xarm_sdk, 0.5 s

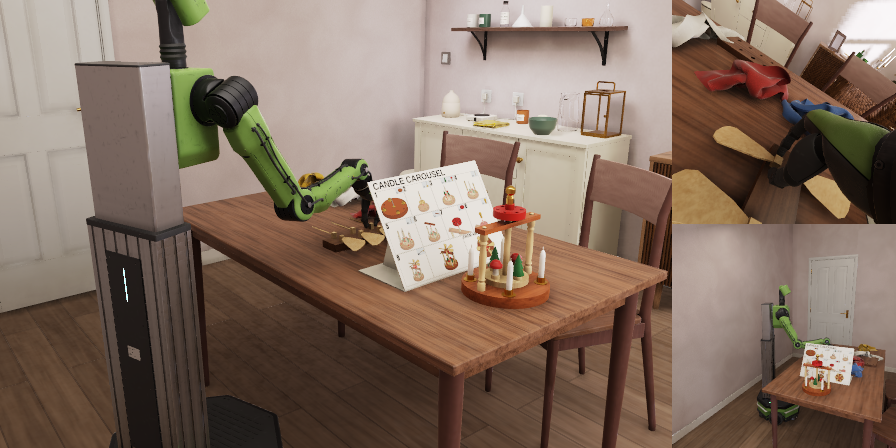R 625 -226 45, -2 9 -100, 94 -32 -4, 65, tips 22 28 125, 21 64 126, 4 153 102, -18 144 98. Base. Camera -1091 -1284 672, 78 55 -30, 57 -82 -2
arm.set_servo_cartesian([624.7, -226.2, 45.0, -177.5, -4.4, 70.9])
arm.set_gripper_position(577)
arm.move_thumb(21.6, 28.4, 124.8)
arm.move_index(21.4, 63.9, 125.8)
arm.move_middle(4.4, 153.2, 101.8)
arm.move_ring(-17.8, 144.4, 97.8)
base.move(0.0, 0.0, 0.0)

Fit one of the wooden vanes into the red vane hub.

arm.set_servo_cartesian([624.7, -226.1, 45.1, -177.5, -4.3, 70.8])
arm.set_gripper_position(366)
arm.move_thumb(22.5, 42.3, 122.4)
arm.move_index(20.7, 50.0, 121.7)
arm.move_middle(4.4, 153.7, 101.4)
arm.move_ring(-17.6, 144.9, 98.0)
